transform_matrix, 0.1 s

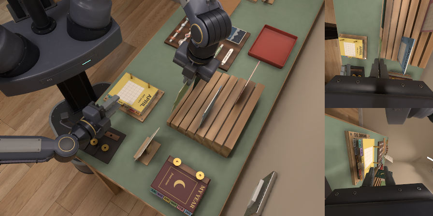R 367 70 902, -38 90 -22, -22 15 97, 25. L 496 264 1025, -15 -7 -99, 90 40 -16, 2. Base. Camera 827 -42 1654, -41 26 -87, 56 83 -1
right matrix: -0.901 -0.216 -0.377 0.367 -0.412 0.148 0.899 0.070 -0.138 0.965 -0.222 0.902; gripper: 0.025
left matrix: -0.408 0.901 -0.147 0.496 0.913 0.403 -0.067 0.264 -0.001 -0.162 -0.987 1.025; gripper: 0.002
base: 0.000 0.000 0.000

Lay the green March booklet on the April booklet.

right matrix: -0.865 -0.331 -0.378 0.374 -0.413 0.042 0.910 0.064 -0.285 0.943 -0.173 0.926
left matrix: -0.408 0.860 -0.305 0.471 0.913 0.385 -0.137 0.239 -0.001 -0.334 -0.943 1.026; gripper: 0.000
